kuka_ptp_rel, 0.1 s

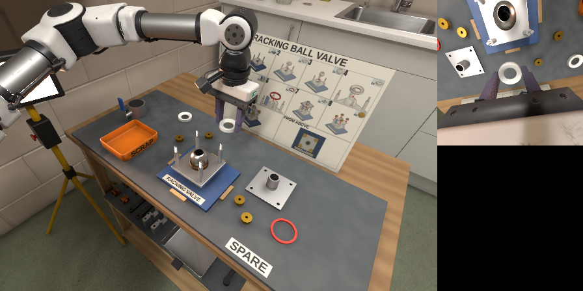R joints -16 105 85 91 74 95 111, 695 -278 141, -1 1 -100, 13 99 0, 47. Torso joints 509. Camera 263 -472 504, 65 33 -69, 49 -87 5

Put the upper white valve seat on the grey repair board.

PTP_REL {A1 1.12, A2 -1.49, A3 1.61, A4 -2.15, A5 1.52, A6 -1.19, A7 1.40}
GRIP(41.0)
